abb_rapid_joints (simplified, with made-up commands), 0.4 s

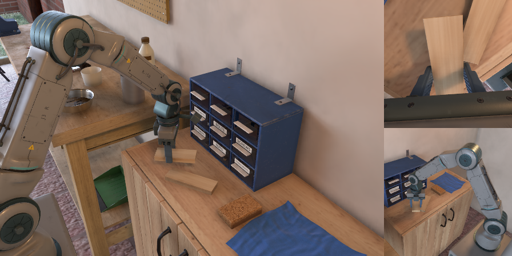R joints -21 30 -2 105 2 44 55, 530 161 59, 1 0 -100, -61 -79 -1, 49. Torso joints 441. Camera 146 -629 716, 43 73 -54, 86 -51 -1
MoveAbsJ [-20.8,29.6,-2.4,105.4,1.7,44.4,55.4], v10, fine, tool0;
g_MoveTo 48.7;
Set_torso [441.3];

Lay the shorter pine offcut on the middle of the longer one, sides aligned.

MoveAbsJ [-17.5,28.9,-7.7,107.9,4.7,43.1,63.1], v200, fine, tool0;
g_MoveTo 38.8;
